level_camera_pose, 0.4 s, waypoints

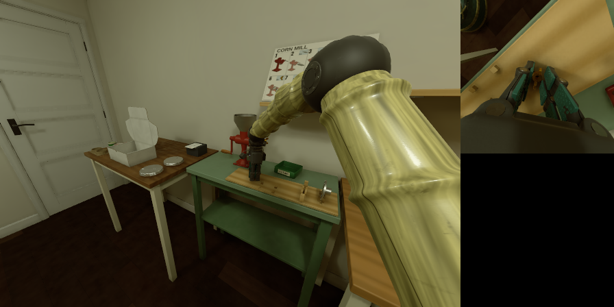R 126 402 716, 0 100 0, -6 0 100, 22. Camera 1284, 0 36 93, 100 0 0
R532600429500600500494500600022

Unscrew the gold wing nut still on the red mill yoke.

R532596429496600501496498600022
